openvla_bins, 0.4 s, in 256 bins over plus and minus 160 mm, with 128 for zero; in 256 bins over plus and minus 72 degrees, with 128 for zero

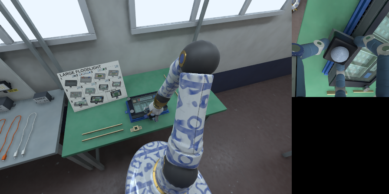R 44 118 844, -18 49 85, -24 -86 45, 49, tips 0 -30 145, 31 17 146, -28 16 146. Base. Camera 1604, 0 -64 -77

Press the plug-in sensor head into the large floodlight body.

129 129 128 125 131 126 61 128 127 129 127 128 127 128 128 128 128 128 128
